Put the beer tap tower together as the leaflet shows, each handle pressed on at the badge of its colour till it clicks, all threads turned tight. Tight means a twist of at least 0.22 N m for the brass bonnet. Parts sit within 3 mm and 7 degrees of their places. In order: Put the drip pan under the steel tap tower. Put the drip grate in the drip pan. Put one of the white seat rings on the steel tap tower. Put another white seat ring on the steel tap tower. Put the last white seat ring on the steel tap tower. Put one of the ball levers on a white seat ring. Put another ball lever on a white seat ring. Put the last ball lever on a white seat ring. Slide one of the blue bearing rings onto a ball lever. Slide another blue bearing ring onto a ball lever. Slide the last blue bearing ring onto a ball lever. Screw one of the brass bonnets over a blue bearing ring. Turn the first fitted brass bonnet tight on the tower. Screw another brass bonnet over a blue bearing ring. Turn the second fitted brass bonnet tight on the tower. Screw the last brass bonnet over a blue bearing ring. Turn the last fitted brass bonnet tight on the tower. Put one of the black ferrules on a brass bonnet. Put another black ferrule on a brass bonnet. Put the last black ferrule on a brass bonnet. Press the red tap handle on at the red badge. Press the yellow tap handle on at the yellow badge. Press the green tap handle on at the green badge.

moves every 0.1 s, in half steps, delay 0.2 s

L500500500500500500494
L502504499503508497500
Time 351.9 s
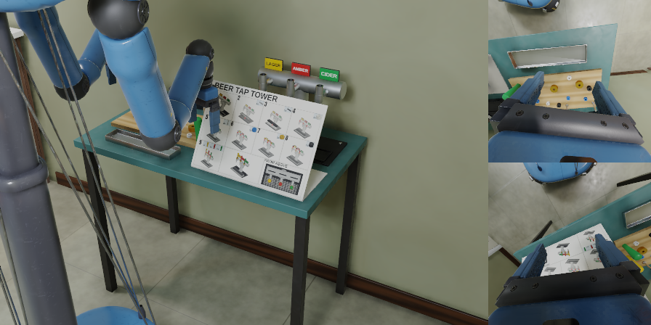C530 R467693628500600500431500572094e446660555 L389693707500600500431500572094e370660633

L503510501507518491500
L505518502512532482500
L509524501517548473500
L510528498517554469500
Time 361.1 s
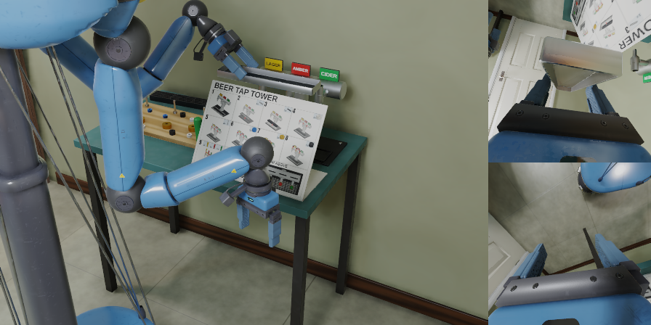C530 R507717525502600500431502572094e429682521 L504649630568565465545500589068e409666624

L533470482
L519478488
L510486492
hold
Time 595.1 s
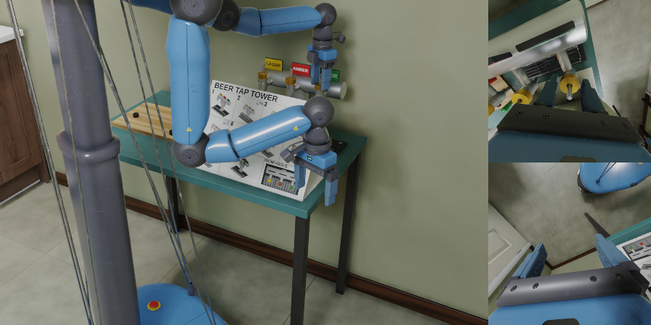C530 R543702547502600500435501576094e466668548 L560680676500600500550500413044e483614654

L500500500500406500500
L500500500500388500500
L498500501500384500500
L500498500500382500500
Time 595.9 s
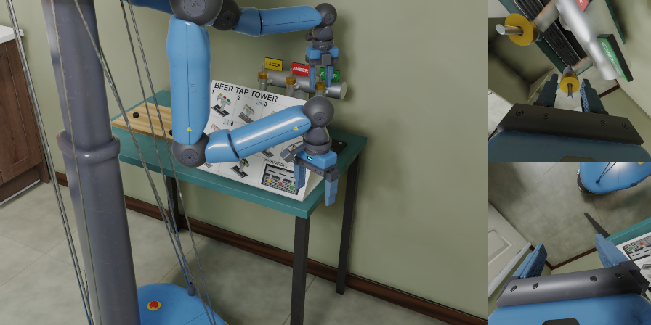C530 R543702547502600500435501576094e466668548 L559680675500600500595500531044e483614654

L498500501500382500500
L500500500500382500500
L500500500500382500500
L500500500500382500500
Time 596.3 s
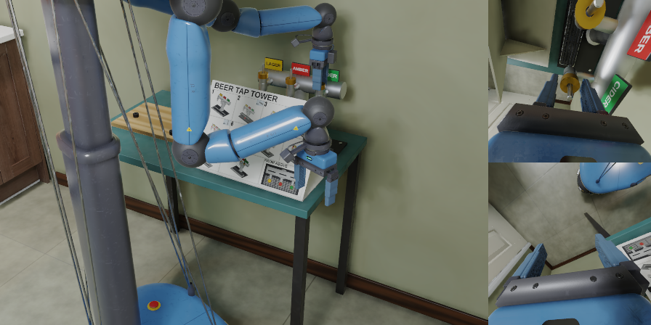C530 R543702547502600500435501576094e466668548 L560680675500600500535500594044e483615653

L497500499501382502500
L499498498500382500500
L500498500500382500500
L500500500500382500500
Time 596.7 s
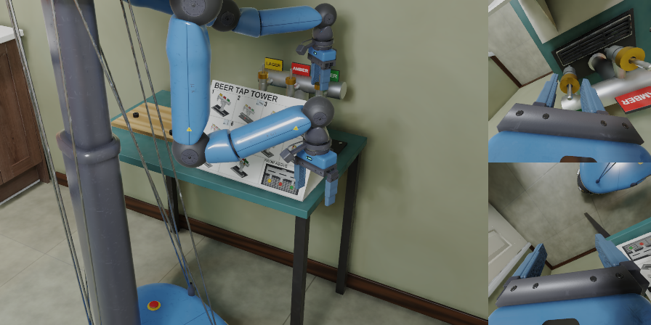C530 R543702547502600500435501576094e466668548 L560680675500600500449500586044e483614653

L500500500500382500500
L500500500500382500500
L500498500500382500500
L500498500500382500500
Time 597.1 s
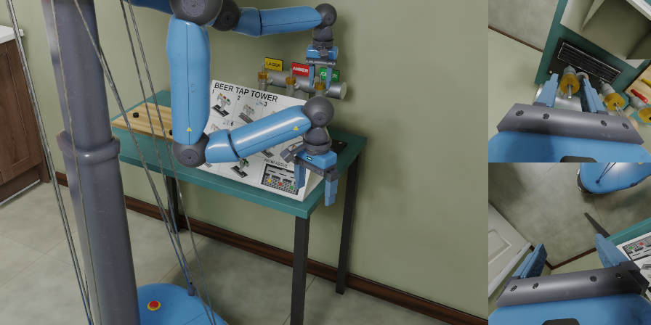C530 R543702547502600500435501576094e466668548 L560680675500600500401500515044e483614653

L500500500500382500500
L500500500500382500500
L498498501500382500500
L498498501502382499500
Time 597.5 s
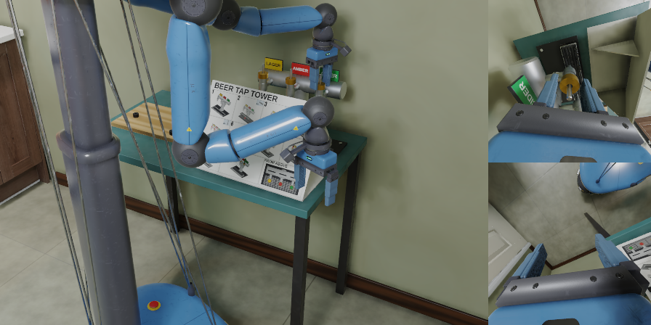C530 R543702547502600500435501576094e466668548 L560680675500600500427500432044e483613654

L500500500502390499460
L499500498500432500460
L499500498500476500460
L500500500
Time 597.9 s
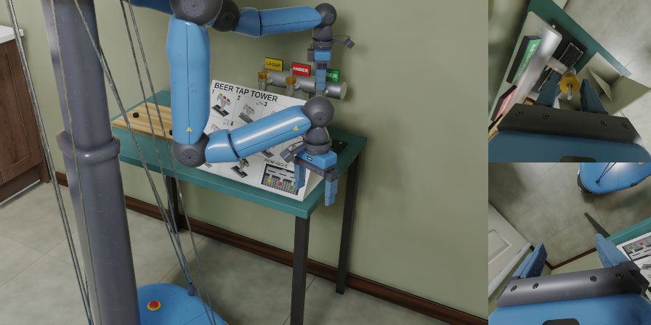C530 R543702547502600500435501576094e466668548 L560680675500600500493500400044e483614653

hold
L499500498498502501465
L499500498498510501500
L499500498500550500500
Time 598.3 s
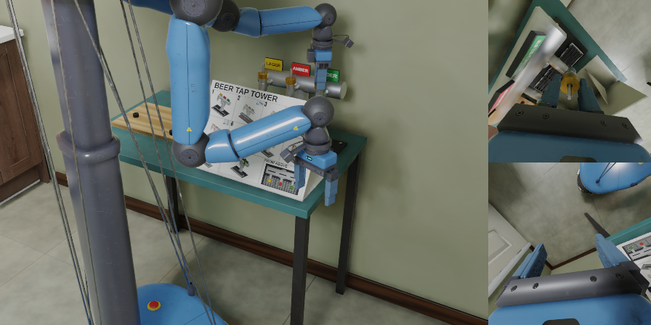C530 R543702547502600500435501576094e466668548 L560680675500600500504500400035e483615653

L500500500500594500500
L500500500500614500500
L499500498500618500500
L499500498500618500500
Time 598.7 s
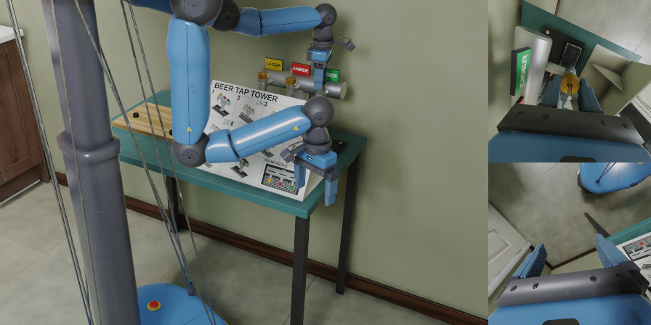C530 R543702547502600500435501576094e466668548 L560680676500600500457500410035e483614653

L499500498500618500500
L499500498500618500500
L499500498500618500500
L499500498500618500500
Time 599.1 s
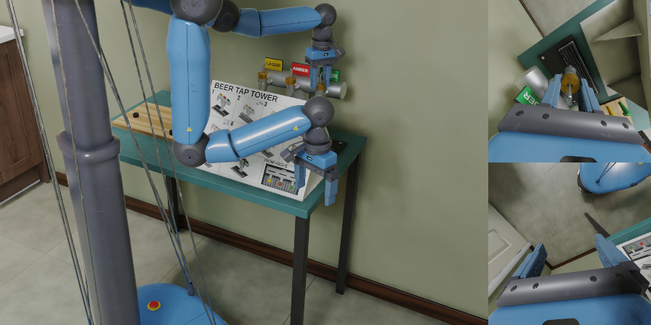C530 R543702547502600500435501576094e466668548 L560680676500600500403500476035e483615653

L499500498500618500500
L499500498500618500500
L499500498500618500500
L499500498500618500500
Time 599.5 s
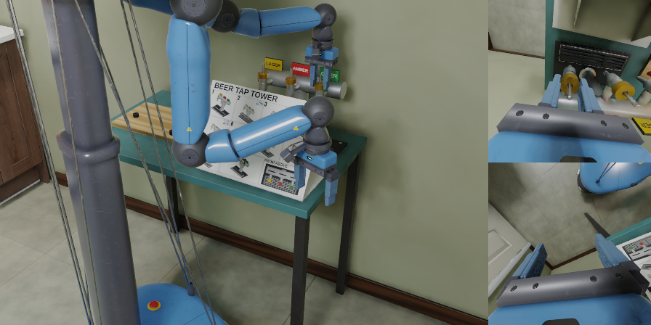C530 R543702547502600500435501576094e466668548 L560681676501600500420500561035e483615653

L499500498500618500500
L499500498500618500500
L499500498500618500500
L499500498500618500500
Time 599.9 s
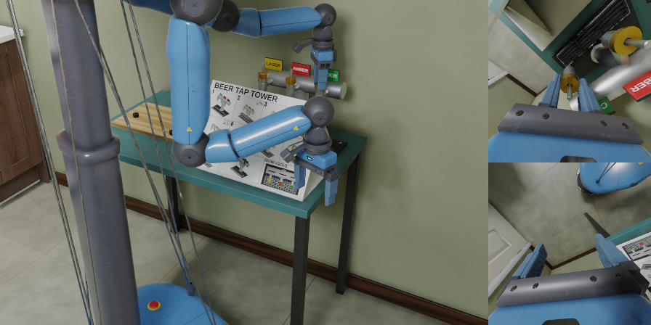C530 R543702547502600500435501576094e466668548 L560681675501600500497500600035e483615653

L499500498500618500500
L499500498500618500500
L499500498500620500500
L499500498500620500500
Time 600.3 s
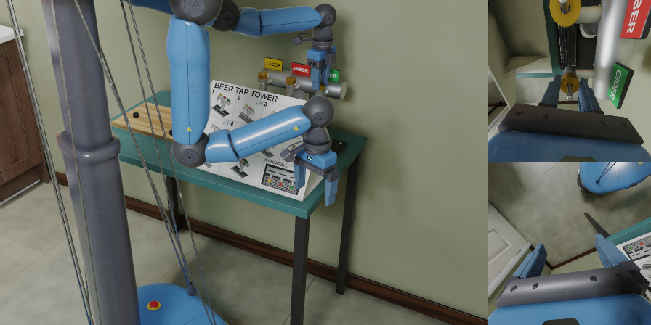C530 R543702547502600500435501576094e466668548 L560681675500600500576500565035e483614653

L500500500500618500500
L500500500500618500500
L500500500500618500500
L500500500500618500500
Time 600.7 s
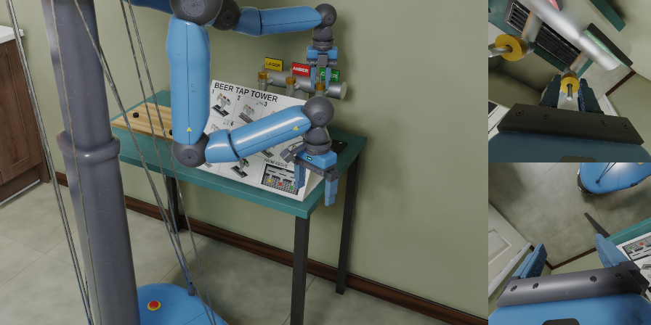C530 R543702547502600500435501576094e466668548 L560681675500600500598500482035e483614654

L500500500500610500500
L499500498500568500500
L499498498500524500500
hold
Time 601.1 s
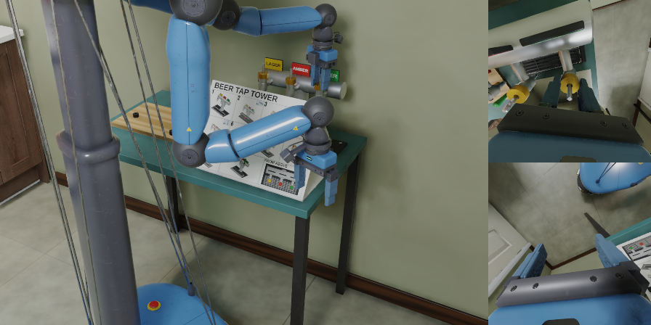C530 R543702547502600500435501576094e466668548 L560681675500600500559500419035e483613654

hold
L500498500500500500500
hold
L500498500500500500510
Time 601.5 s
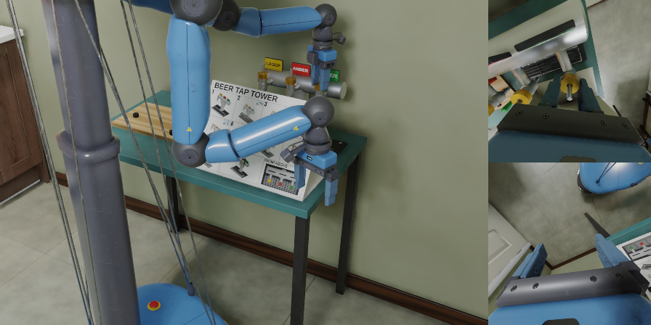C530 R543702547502600500435501576094e466668548 L560681675500600500550500413035e483614653

hold
hold
hold
L499500498
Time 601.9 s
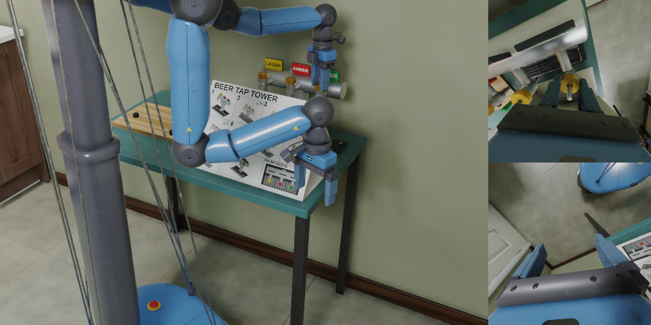C530 R543702547502600500435501576094e466668548 L560681675500600500550500413039e483614653

hold
L500500500500476500500
L500500500500434500500
L498500501500406500500
L498500501500396500500
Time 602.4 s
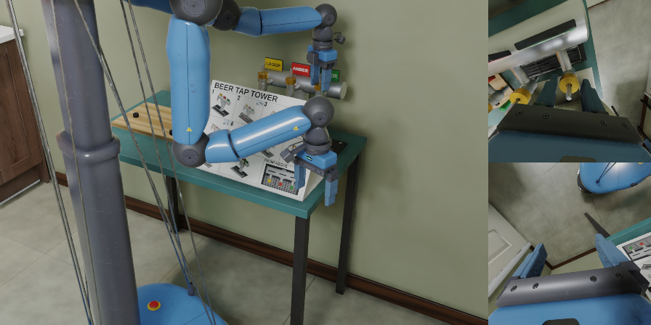C530 R543702547502600500435501576094e466668548 L560681675500600500556500417045e483614653

L500498500500394500500
L500498500500394500500
L500500500500394500500
L500500500500394500500
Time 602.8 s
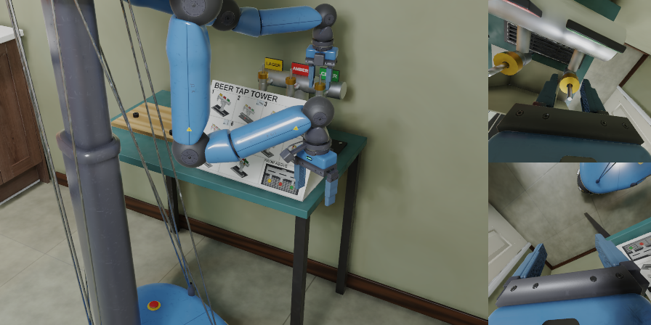C530 R543702547502600500435501576094e466668548 L560681675500600500595500468045e483614654

L500498500500394500500
L497498499500394500500
L497500499500394500500
L500502500500396500500
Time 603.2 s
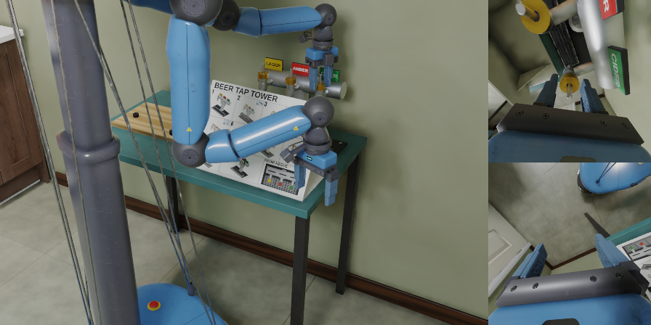C530 R543702547502600500435501576094e466668548 L560681675500600500584500554045e483614654

L500500500500396500500
L500498500500394500500
L500500500500394500500
L500500500500394500500
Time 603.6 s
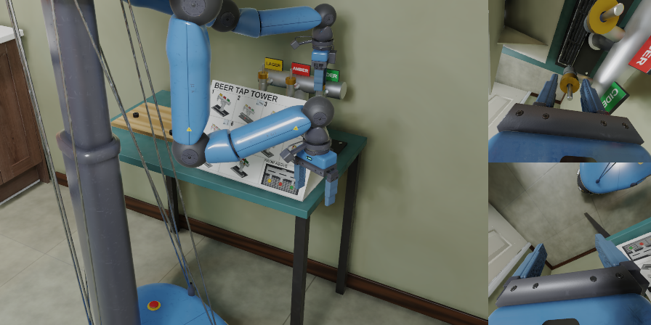C530 R543702547502600500435501576094e466668548 L560681675501600500520500598045e483615653

L499500498500418500460
L499498498500460500460
L498500501500490500460
L500500500500500500463
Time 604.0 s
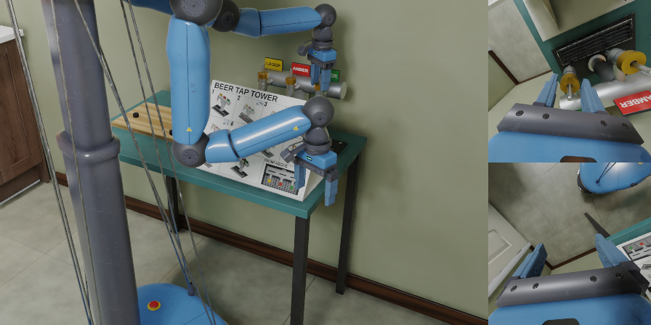C530 R543702547502600500435501576094e466668548 L560681675501600500449500586045e483615653

hold
hold
L500500500500524500500
L500500500498564501500
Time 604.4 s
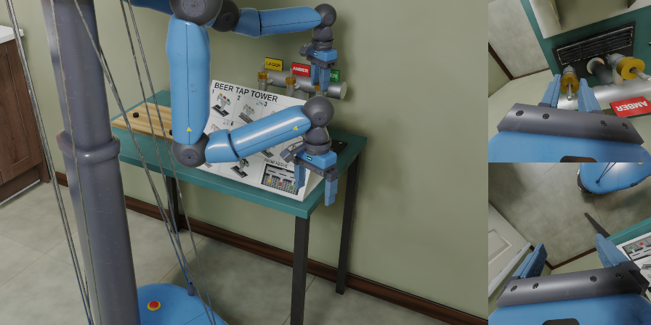C530 R543702547502600500435501576094e466668548 L560681675500600500445500584035e483615653

L500500500498592501500
L500500500500600500500
L500500500500600500500
L499500498500602500500
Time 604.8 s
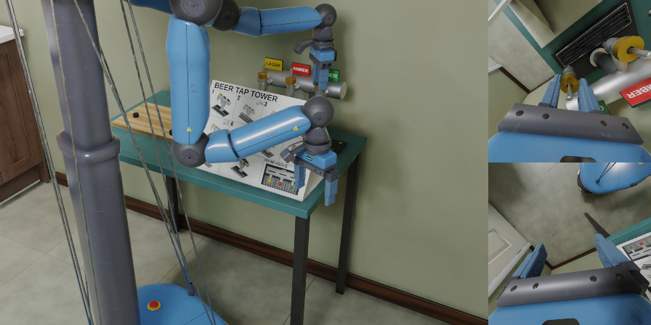C530 R543702547502600500435501576094e466668548 L560681675500600500483500599035e483614653

L499500498500602500500
L499500498500602500500
L499500498498602501500
L499500498498602501500
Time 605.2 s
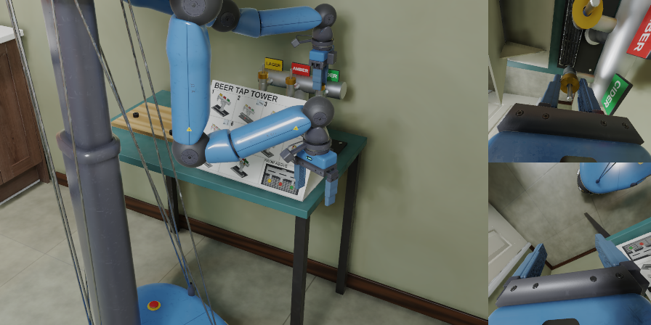C530 R543702547502600500435501576094e466668548 L560681676500600500556500583035e483615653

L499500498500604500500
L500500500500604500500
L500500500500582500500
L500500500500540500500
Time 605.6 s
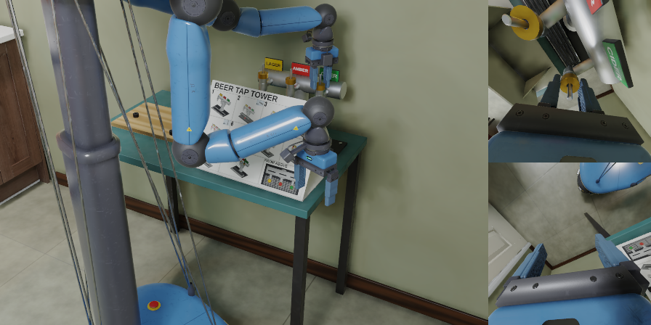C530 R543702547502600500435501576094e466668548 L560681675500600500598500522036e483614653

hold
hold
L500500500500502500514
hold
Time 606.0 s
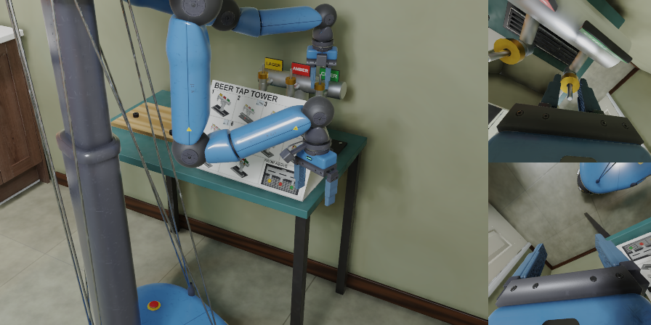C530 R543702547502600500435501576094e466668548 L560681675500600500599500486035e483614653

hold
hold
L500498500500502500500
hold
hold
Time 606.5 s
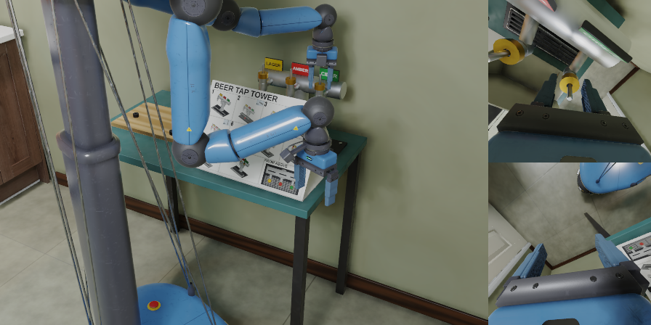C530 R543702547502600500435501576094e466668548 L560681675500600500599500486049e483614653

hold
L498484505498496501500
L495470513496490500485
L495458527493480499500
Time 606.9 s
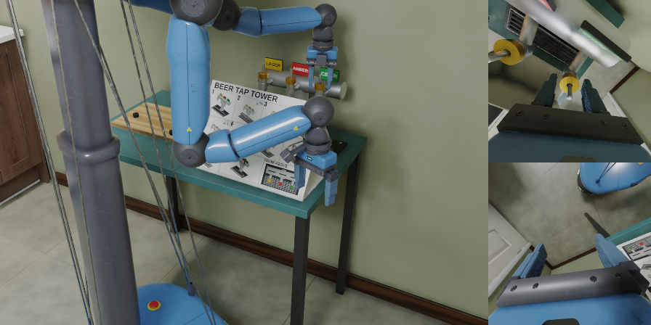C530 R543702547502600500435501576094e466668548 L560681675500600500599500485049e483614653

L491454540491472500500
L486450549487462500500
L474456555485454501500
L454464561483448497500
